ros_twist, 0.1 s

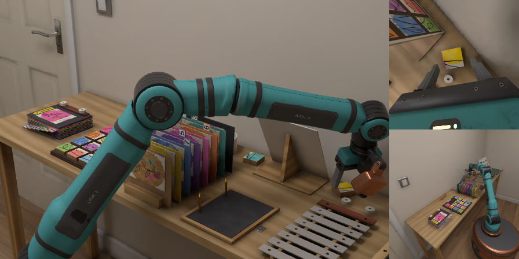R 620 -666 45, 21 23 -95, 75 -66 0, 74. Camera -798 -1003 817, 79 47 -40, 51 -86 0

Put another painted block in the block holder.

twist: {linear: {x: 0.000, y: 0.010, z: -0.034}, angular: {x: 0.00, y: 0.01, z: -0.09}}
gripper: {position: 0.074}
